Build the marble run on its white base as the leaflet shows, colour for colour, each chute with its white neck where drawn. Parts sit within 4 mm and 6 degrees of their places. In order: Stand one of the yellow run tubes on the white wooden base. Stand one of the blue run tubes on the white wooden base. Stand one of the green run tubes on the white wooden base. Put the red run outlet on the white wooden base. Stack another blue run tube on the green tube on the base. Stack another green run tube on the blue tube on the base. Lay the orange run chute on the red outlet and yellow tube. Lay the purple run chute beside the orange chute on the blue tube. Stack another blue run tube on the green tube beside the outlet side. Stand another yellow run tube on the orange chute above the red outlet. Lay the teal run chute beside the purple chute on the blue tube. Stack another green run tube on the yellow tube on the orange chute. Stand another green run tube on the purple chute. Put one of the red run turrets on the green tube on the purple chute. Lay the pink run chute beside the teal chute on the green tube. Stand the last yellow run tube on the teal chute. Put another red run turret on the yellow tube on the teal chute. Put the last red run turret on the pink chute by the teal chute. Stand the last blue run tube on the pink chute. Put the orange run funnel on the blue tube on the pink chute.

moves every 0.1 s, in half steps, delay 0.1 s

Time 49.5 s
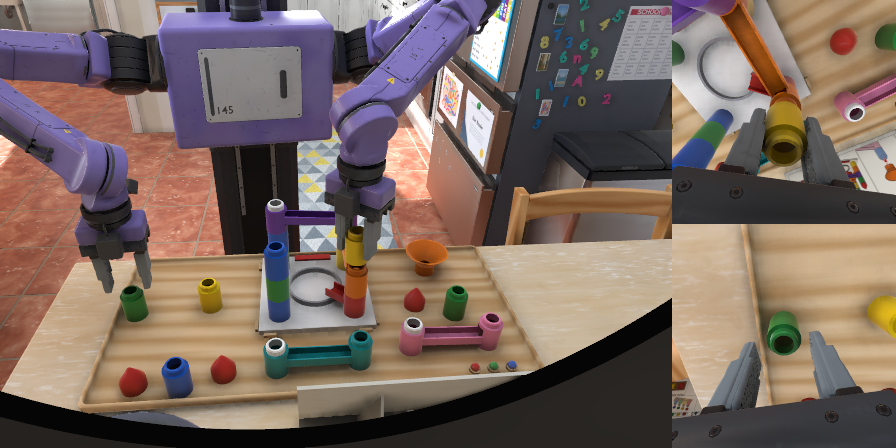C535 R413637402500600500598500520050e345552440 L509618402500600500583500445037e553533466

hold
L500514500
L501528498
L501536498502500501500
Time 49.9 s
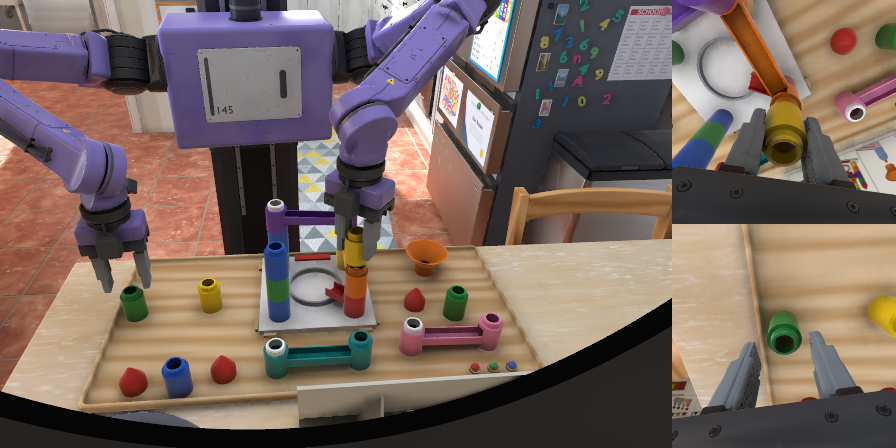C535 R413637402500600500598500520050e345552440 L508620402500600500583500445037e553533465

L500532500
L500522500
L499514502500500500513
hold
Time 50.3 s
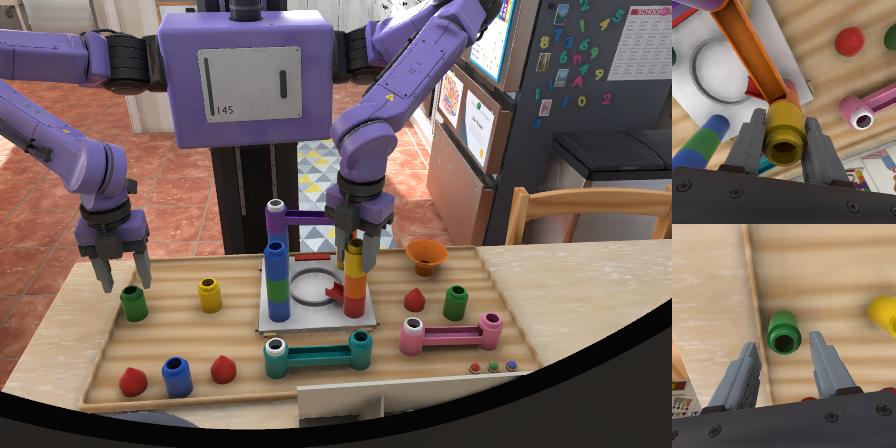C535 R413637402500600500598500520050e345552440 L508624402500600500583500445037e553535464

L502504501500500500500
L501498498
L500490500e506502505
L500466500e505494510
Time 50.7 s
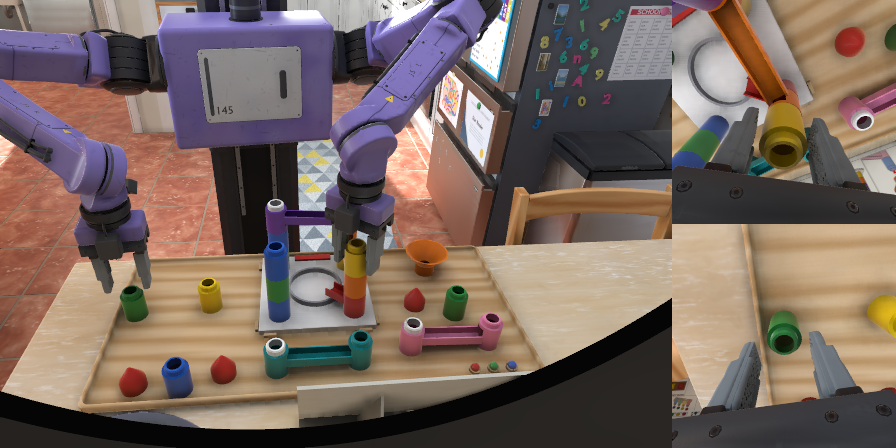C535 R413637402500600500598500520050e345552440 L509624402500600500583500445050e553535464

L498440499500502500500e504482517
L497412492500514500500e497472519
L487402481500526500500e489476509
L476426455500538500500
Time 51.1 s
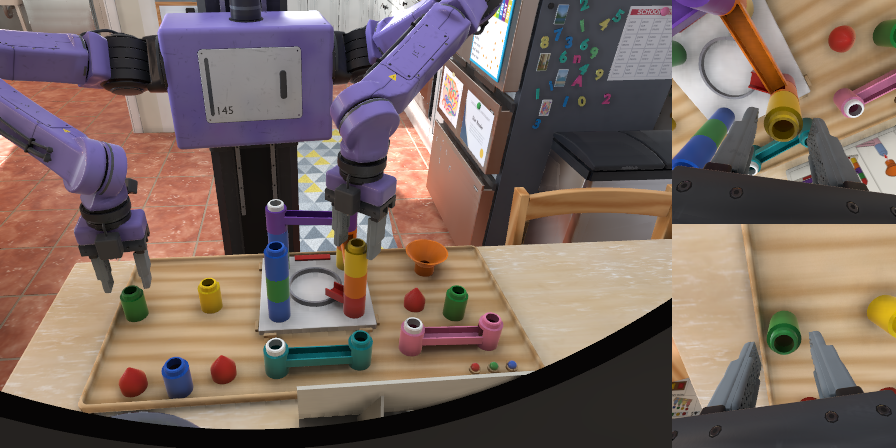C535 R413637402500600500598500520050e345552440 L508612401500600500580500440050e553532467

L461468429500546500500
L456524414500550500500
L455562415500552500487
L461586423498552499500
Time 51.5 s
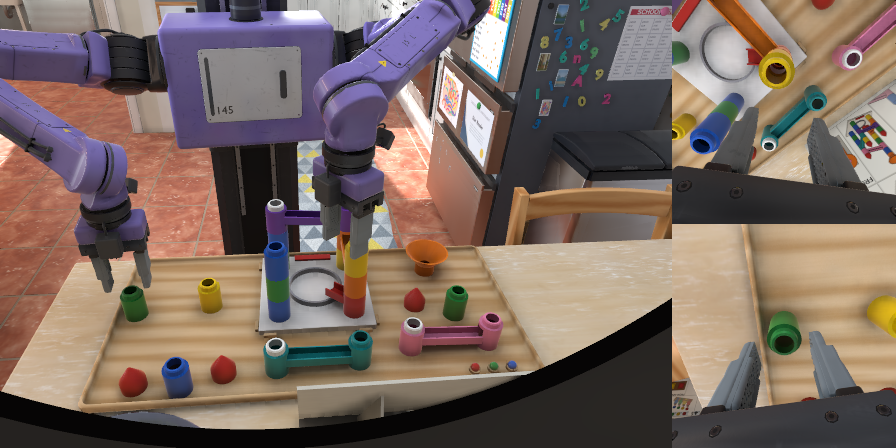C535 R413637402500600500598500520050e345552440 L501611388500600501560501420039e545537457

L464596434497554500500e452584439
L471602442497552500500e457588449
L474602451497550500500e460588457
L482594463497548500500
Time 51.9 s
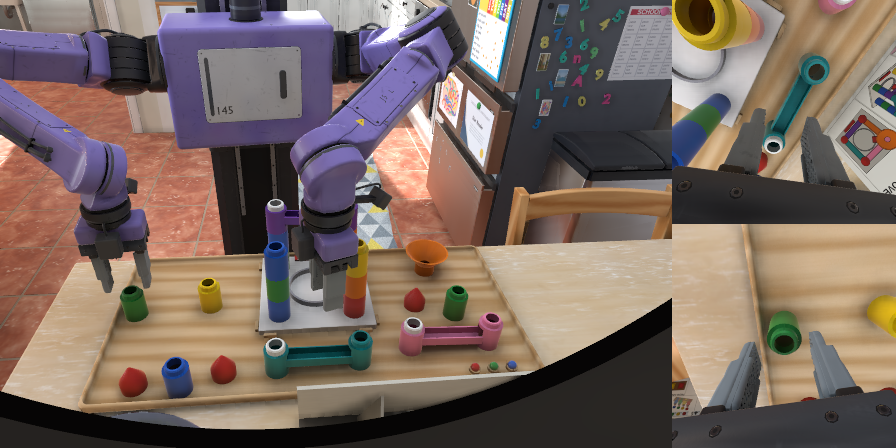C535 R413637402500600500598500520050e345552440 L496627378500600501533501406037e536552448

L487578475497542500500
L494552489497530500500
hold
hold
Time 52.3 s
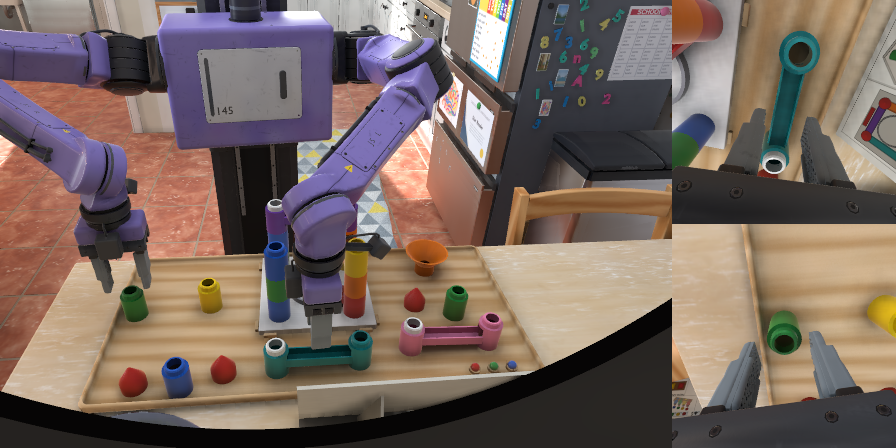C535 R413637402500600500598500520050e345552440 L494637375500600500514500401037e533560445

hold
hold
L501526498
L501550498
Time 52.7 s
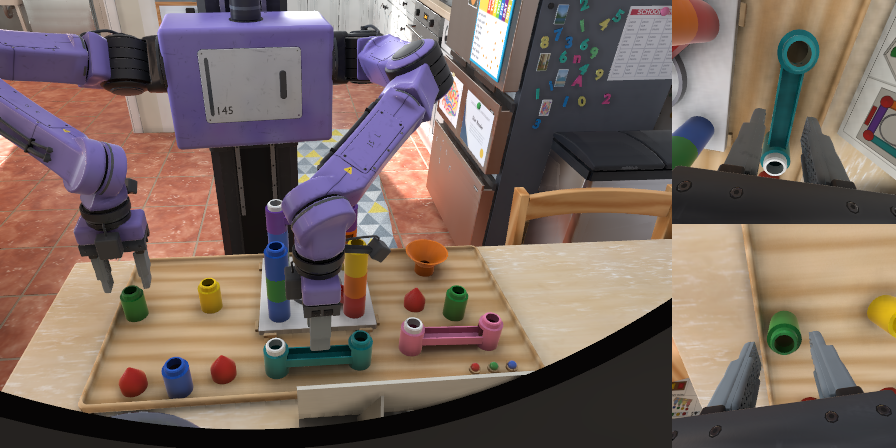C535 R413637402500600500598500520050e345552440 L494638375500600500513500401037e533560445

L501570498
L500566500
L500550500500500500500
L500528500500500500463
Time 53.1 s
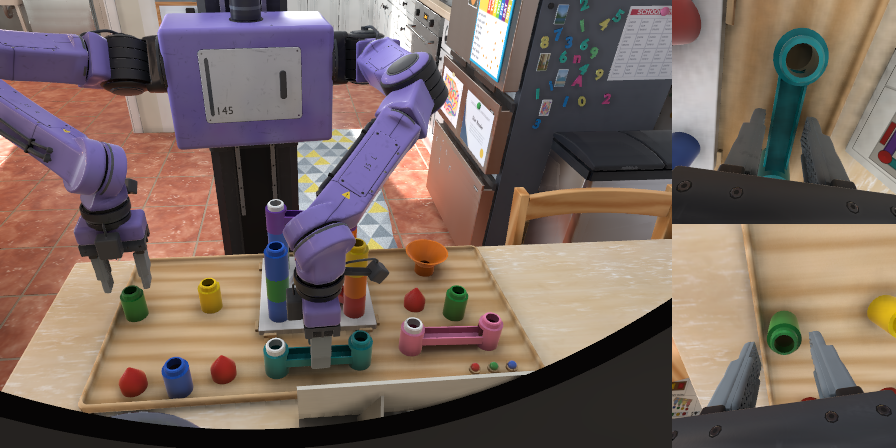C535 R413637402500600500598500520050e345552440 L494649374500600500513500401037e531566444

hold
hold
L500500500
L500492500
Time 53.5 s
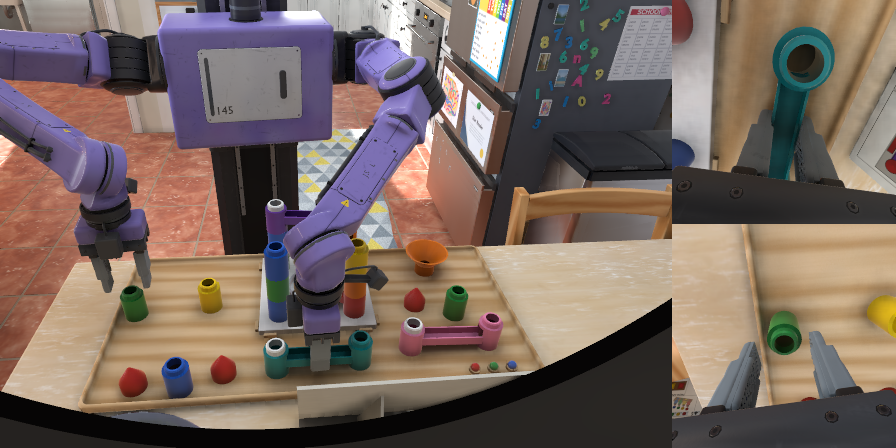C535 R413637402500600500598500520050e345552440 L494650375500600500513500401025e531566444

L500464500e510484504
L502430501e516468506
L502396501500494500500
L499378504500486500500
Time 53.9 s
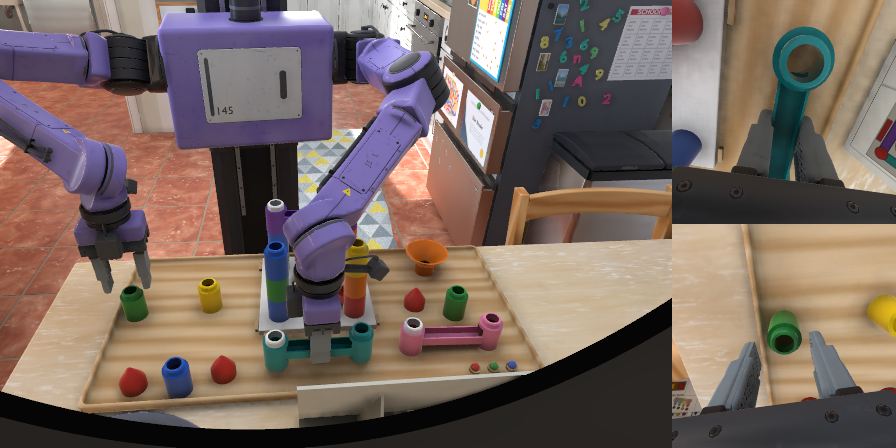C535 R413637402500600500598500520050e345552440 L494641375500600500514500401025e533562445

L495374509500468500500
R500500500 L492376515501452498500
L488384526503438500500e503426524
L483390538503432500500
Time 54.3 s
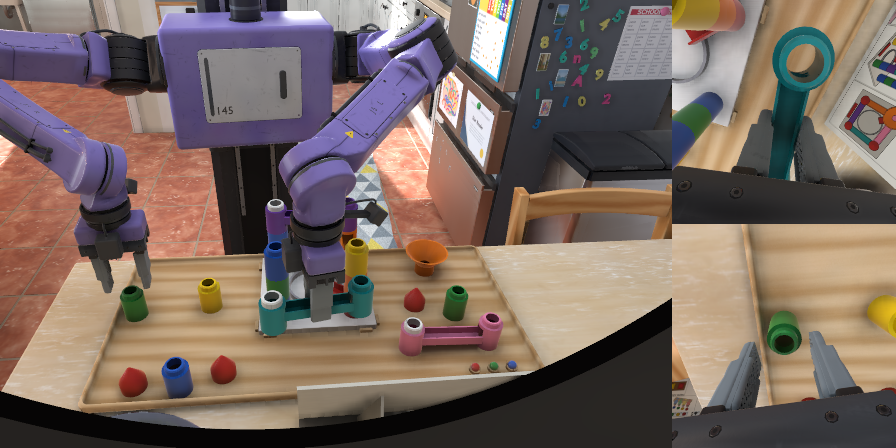C535 R413637402500600500598500520050e345552440 L493620377500600499537499407025e534548448

L475400553502426501500
L468410567502424501500
L460428582502422501500
L455446594503422500500e499420552
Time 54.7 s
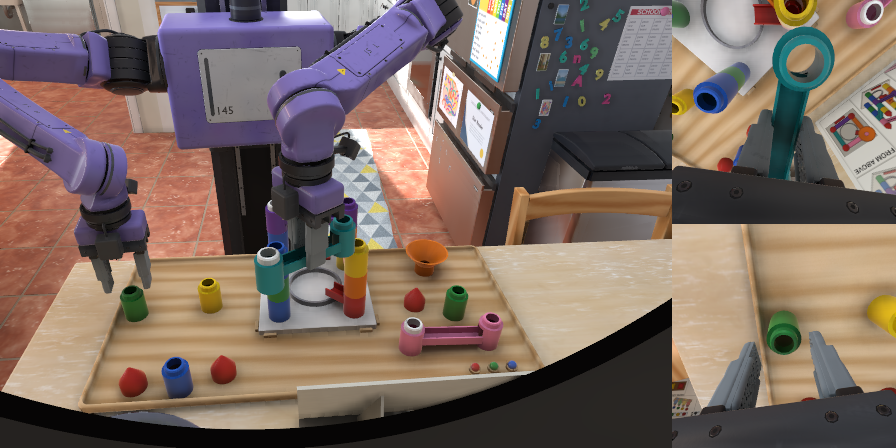C535 R413637402500600500598500520050e345552440 L488605387500600499573500431025e535534455

L451470601503422500500e494426553
L452488604503422500500e489432552
L453508602502424501500e481438549
L455522597502428501500e475446544
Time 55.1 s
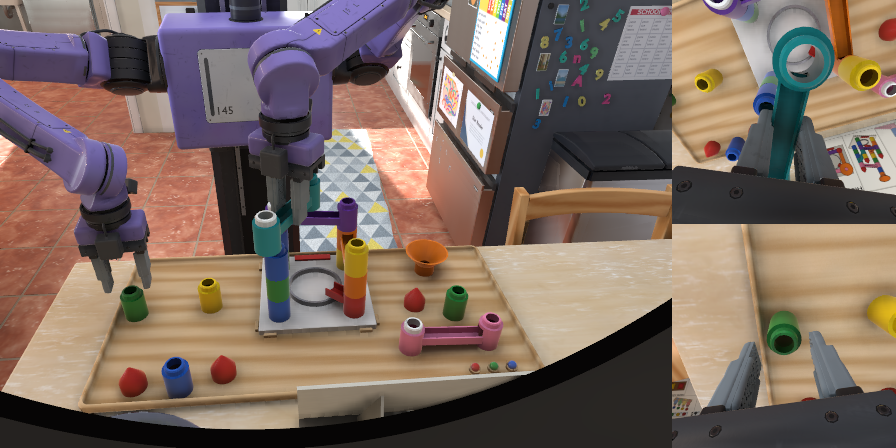C535 R413637402500600500598500520050e345552440 L480601404500600500595500470025e533522464

L463534579500432500500e470460532
L473538559500440500500
L485528532500458500500
L495514514502478501500
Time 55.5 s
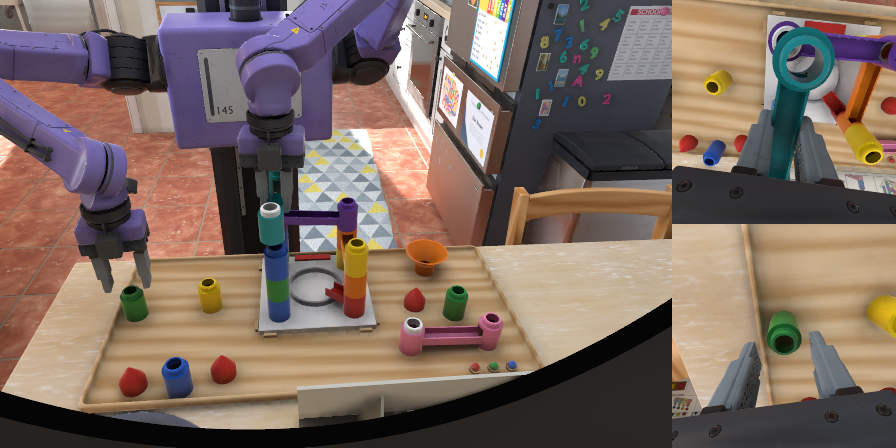C535 R413637402500600500598500520050e345552440 L475607415500600499600500506025e528516469

hold
L500500500
L500500500
R500504500 L499502502
R500524500 L499512502
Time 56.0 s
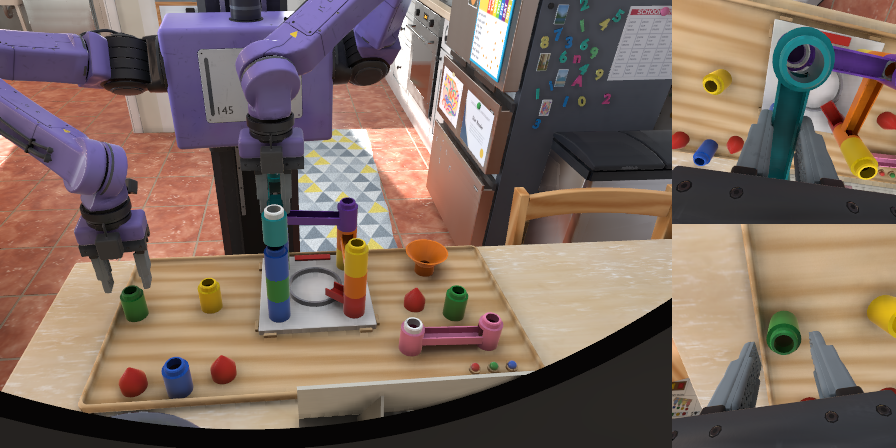C535 R413637402500600500598500520050e345552440 L475607415500600500600500509025e528516469

R500548500 L497522500500502500500
R502564501 L498530499
R500564500 L498530499
R500548500 L500522500
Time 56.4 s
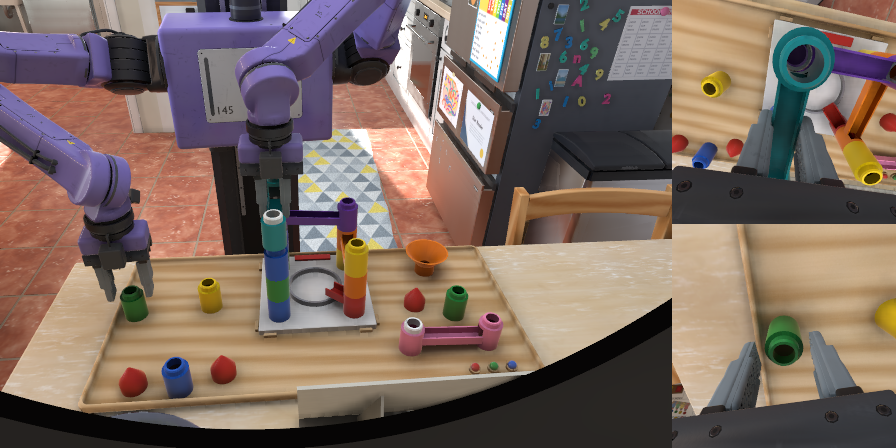C535 R413645402500600500598500520050e347555437 L475611415500600500600500508025e527517467

R500528500498500499460e502516494 L500514500498500499513
R502510501498500499460e498514499
R499502502500500500464e496508502 L500502500
R499500502
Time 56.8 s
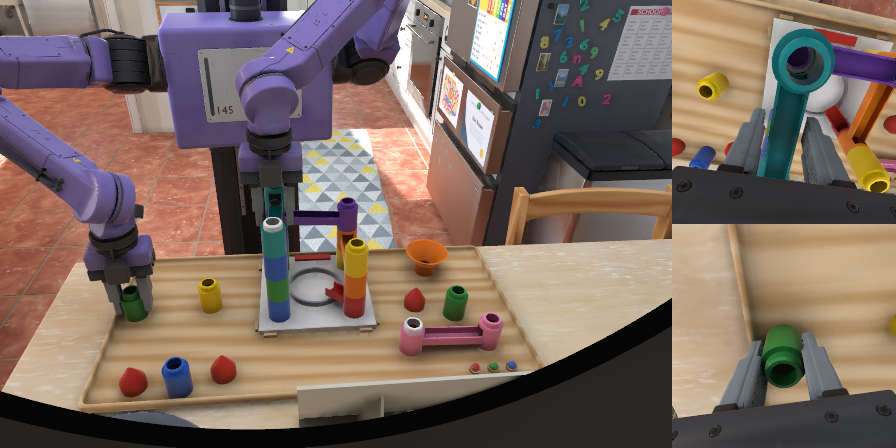C535 R413649402500600500598500520037e347557437 L475613416500600499600500508038e526517467

R502494501500500500500 L500490500
R504466501500502500500 L502464501
R510432501500504500500 L507438501
R521396500500506500500 L537424495e538482533
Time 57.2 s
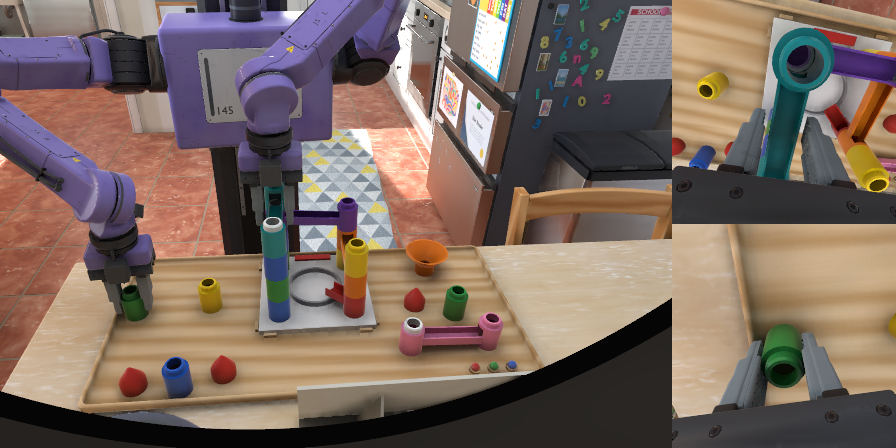C535 R414647402500600500598500519037e347555438 L475610415500600500600500509038e527515469

R536380502500506500500 L570432492500498500500e556490536
R557376502500506500500 L605458486502496501500
R572382502502506501500 L624486483
R584388502502508501500 L629510483500496500500
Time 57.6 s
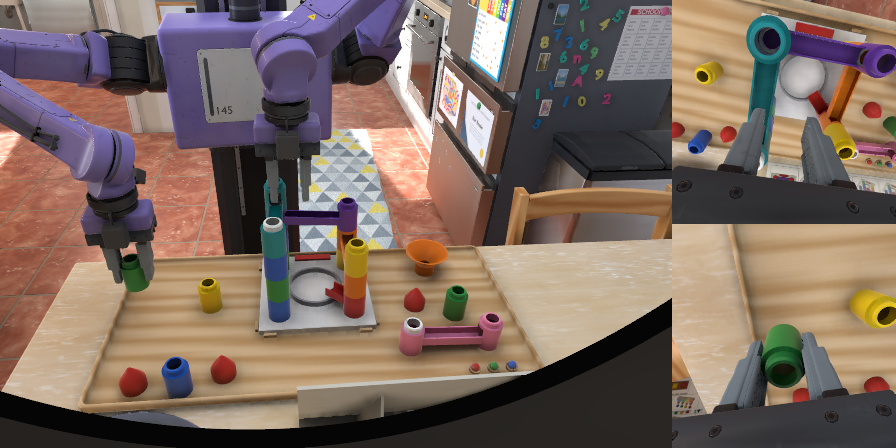C535 R420627402500600500599500516037e349547438 L487600414500600499600500510038e538515475

R592396501502508501500 L628522482500496500500e571520519
R599404502500508500500 L626532483501494498500e568526517
R609412503500508500500 L625538485501494498512e566532513
R615422502498508499500 L625546485e559534512
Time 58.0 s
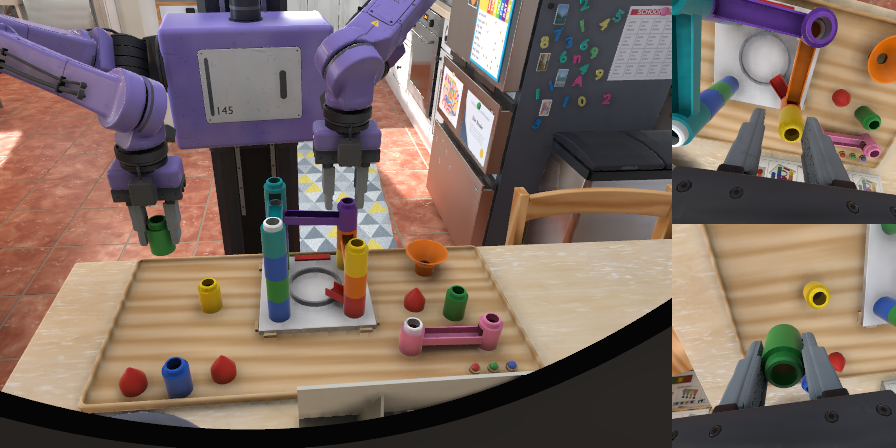C535 R436609402499600500599501511037e362538434 L508603410499600500599501512038e550519478

R621428502500508497500 L621548483498496499500e555536511
R623436502500508497500 L618554484498496499500e550540507
R628442503501508498500 L614560485498494499500e547542504
R631452503500508500500 L611566486501494498500e544546499
